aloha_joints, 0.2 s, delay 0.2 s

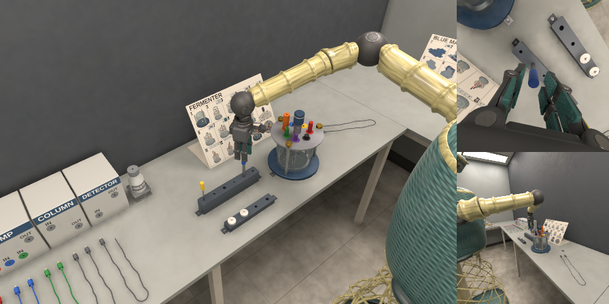R joints 99 9 72 87 -79 -75 43, 742 165 191, -1 0 -100, -52 86 0, 34. Torso joints 725. Base. Camera -34 775 1112, 60 -42 -68, -59 -80 -3
[1.732, 0.165, 1.260, 1.514, -1.383, -1.303, 0.756, 0.30, 0.725, 0.000, 0.000, 0.000]

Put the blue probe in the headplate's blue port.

[1.731, 0.162, 1.256, 1.517, -1.392, -1.302, 0.763, 0.00, 0.724, 0.000, 0.000, 0.000]
